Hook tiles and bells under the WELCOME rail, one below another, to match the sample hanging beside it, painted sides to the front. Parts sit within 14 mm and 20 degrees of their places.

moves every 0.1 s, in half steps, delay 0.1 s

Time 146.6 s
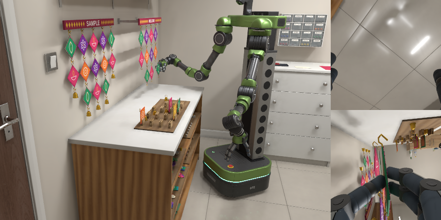C519 R487622877479526406598500478000t500493645i512507646m488507647e580633874 L607700623500600500593500537126t500575645i512426647m488426647e630625691

R503498500
hold
R497498503498496501500
R487496506500490503500
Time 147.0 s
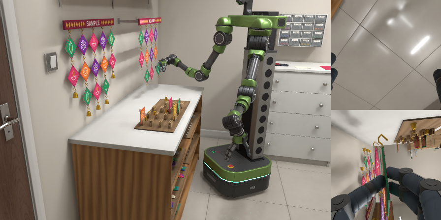C519 R487621877478526406597500477000t500493645i512507646m488507647e581633874 L607700623500600500593500537126t500575645i512426647m488426647e630625691

R477496507500486503500
R471498506
R474502507
R483508504
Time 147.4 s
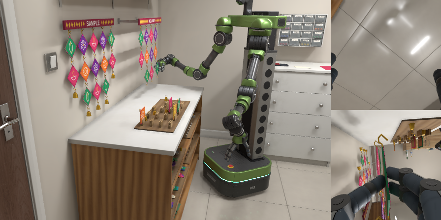C519 R483621878484525405599501484000t500493645i512507646m488507647e575630877 L607700623500600500593500537126t500575645i512426647m488426647e630625691

R490512504
R494514502
R494510502
hold
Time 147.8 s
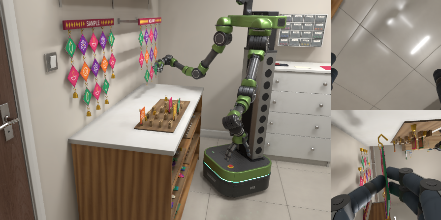C519 R481623878484525405599501484000t500493645i512507646m488507647e574629878 L607700623500600500593500537126t500575645i512426647m488426647e630625691

hold
hold
Ri500490495m500488494
hold
hold
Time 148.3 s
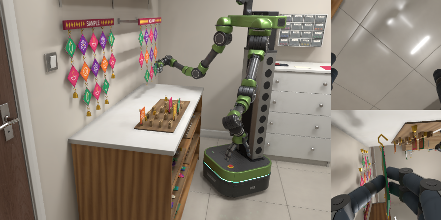C519 R481624878484525405599501484000t500493645i512507646m488506646e574629878 L607700623500600500593500537126t500575645i512426647m488426647e630625691

hold
R502500499
R503500497
hold
hold
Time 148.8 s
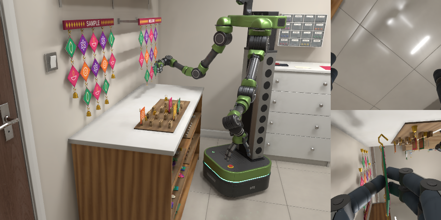C519 R481624878484525405599501484000t500493645i512507646m488506646e574629878 L607700623500600500593500537126t500575645i512426647m488426647e630625691

hold
Rt500508497i500493497m500491496
R503500500t500503499i500497499m500497499
Rt500499500i500501500m500501500
R503502503t500498500i500502500m500502500
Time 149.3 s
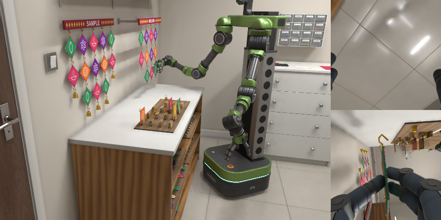C519 R481624878484525405599501484000t500491645i512508647m488507647e574629877 L607700623500600500593500537126t500575645i512426647m488426647e630625691

R505504515500506500500t500497500i500503500m500503500
R511510531500512500500t500496500i500504500m500504500
R517516554500520500500t500488500i500512500m500512500
R528522566500524500500t500487500i500512500m500513500
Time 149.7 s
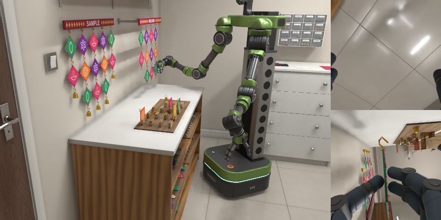C519 R482626882479525406598501478010t500486646i512513647m488512647e576630878 L607700623500600500593500537126t500575645i512426647m488426647e630625691

R551522556i500510500m500511500
R576518532500508500500
R599502499503496500500
R610484468504492499500
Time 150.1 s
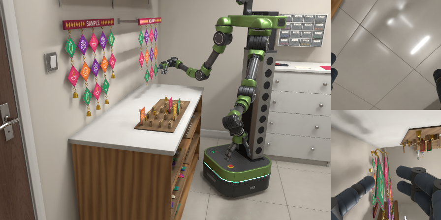C519 R492629889472526408596501471030t500476646i512523647m488523647e585634877 L607700623500600500593500537126t500575645i512426647m488426647e630625691

R606462440509492498500
R594448419513494497500
R571452396517496496500
R551464379517496496500
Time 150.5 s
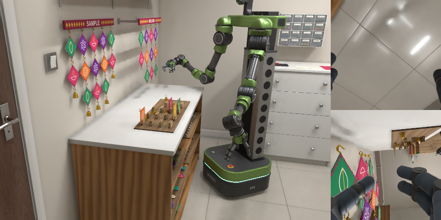C519 R508622877475533409597501474030t500476646i512523647m488523647e594640868 L607700623500600500593500537126t500575645i512426647m488426647e630625691

R532480366516498494500
R524490363515498495500
R517496361515498495500
R517498361516498497500
